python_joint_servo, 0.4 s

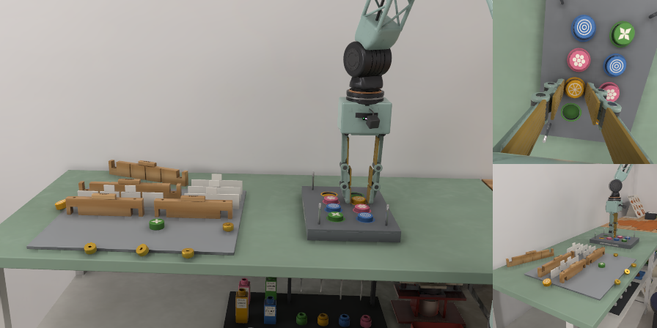R joints 23 26 128 -1 26 29, 554 -229 57, 0 -1 -100, 79 61 0, 44. Torso joints 22. Base. Camera -81 958 530, 62 -73 -29, -76 -65 0
arm.servo_j([0.410, 0.447, 2.232, -0.012, 0.461, 0.514])
arm.gripper.move(0.044)
torso.move(0.022)
base.move(0.000, 0.000, 0.000)

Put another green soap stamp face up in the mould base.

arm.servo_j([0.410, 0.425, 2.222, -0.011, 0.494, 0.513])
